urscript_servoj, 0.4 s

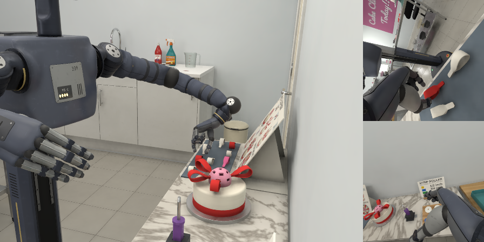R joints 50 97 -48 111 130 -39 22, 480 -342 320, 7 76 -64, 100 -9 0, 96, tips 15 -12 123, 21 106 124, 4 106 125, -13 107 122, -28 104 102. L joints 44 68 -57 77 -66 104 10, 395 405 52, 13 -49 -87, 97 25 0, 18, tips 15 -24 125, 15 -70 126, 6 -43 74, -10 -40 66, -22 -39 59. Torso joints 702. Base. Camera 928 -715 545, -47 84 -29, 87 49 2
servoj([0.8670, 1.7016, -0.8335, 1.9387, 2.2717, -0.6804, 0.3755]) # right
rq_move(0) # right
set_thumb([0.015, -0.012, 0.123]) # right
set_index([0.021, 0.106, 0.124]) # right
set_middle([0.004, 0.106, 0.125]) # right
set_ring([-0.013, 0.107, 0.122]) # right
set_little([-0.028, 0.104, 0.102]) # right
servoj([0.7624, 1.1835, -0.9980, 1.3383, -1.1536, 1.8167, 0.1768]) # left
rq_move(207) # left
set_thumb([0.015, -0.024, 0.125]) # left
set_index([0.015, -0.070, 0.126]) # left
set_middle([0.006, -0.043, 0.074]) # left
set_ring([-0.010, -0.040, 0.066]) # left
set_little([-0.022, -0.039, 0.059]) # left
set_torso([0.702])
set_base([0.000, 0.000, 0.0000])

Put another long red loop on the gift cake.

servoj([0.8670, 1.7017, -0.8339, 1.9384, 2.2727, -0.6802, 0.3746]) # right
servoj([0.7386, 1.1508, -1.0128, 1.2886, -1.1826, 1.7938, 0.1275]) # left
rq_move(209) # left
set_thumb([0.015, -0.023, 0.125]) # left
set_index([0.015, -0.070, 0.125]) # left
set_ring([-0.010, -0.040, 0.065]) # left
set_base([0.000, 0.000, 0.0001])
